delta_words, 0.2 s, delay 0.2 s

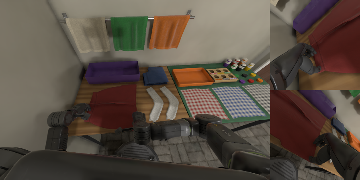R 5 609 199, 0 100 0, -7 0 100, 50, tips 15 14 124, 21 79 125, 4 79 126, -13 80 122, -28 82 109. L -324 608 258, 0 100 0, 7 0 -100, 50, tips 15 -14 124, 21 -79 125, 4 -80 125, -13 -79 121, -27 -82 109. Base. Head 5 52. Camera 1418, 0 80 61, 100 0 0

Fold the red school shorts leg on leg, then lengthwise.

R down 2 near 1 tipaway 0 close 1t500500500i500499501m500500500r500500500l500500500 L down 3 open 1t500500500i500500499m500500500r500500500l500500500 B500500500
